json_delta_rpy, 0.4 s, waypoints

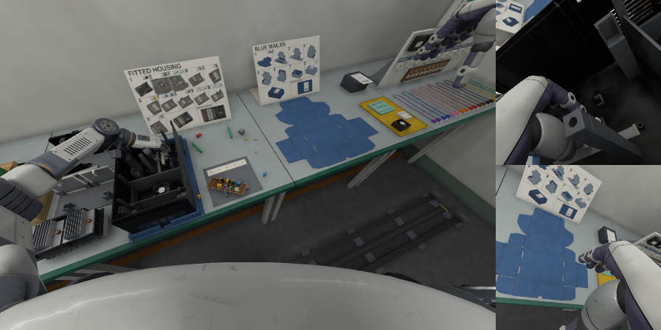R 487 -391 451, 0 0 -100, 100 0 0, 96, tips 15 -12 123, 21 106 124, 4 106 125, -13 107 122, -28 104 102. L 584 380 22, 0 -6 -100, -44 90 -6, 7, tips 14 -35 124, 23 -56 126, 6 -58 125, -10 -42 56, -22 -41 51. Base. Head 0 54. Camera 123 0 613, 58 0 -81, 0 -100 0

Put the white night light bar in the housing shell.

{"right": {"position": {"x": 0.0, "y": 0.1, "z": 0.2}}, "left": {"position": {"x": -0.1, "y": -0.8, "z": -1.6}, "grip": 0.00, "thumb": {"thumb_x": 2.4, "thumb_y": -18.3, "thumb_z": -6.4}, "index": {"index_x": -1.9, "index_y": 9.9, "index_z": -3.8}, "middle": {"middle_x": -0.3, "middle_y": 7.5, "middle_z": -2.8}, "ring": {"ring_x": -0.5, "ring_y": 0.5, "ring_z": 0.6}, "little": {"little_x": 0.5, "little_y": 0.4, "little_z": 0.8}}, "base": {"forward": -0.1, "left": 0.2, "turn_left": 0.0}, "head": {"pan": 0.0, "tilt": -0.1}}
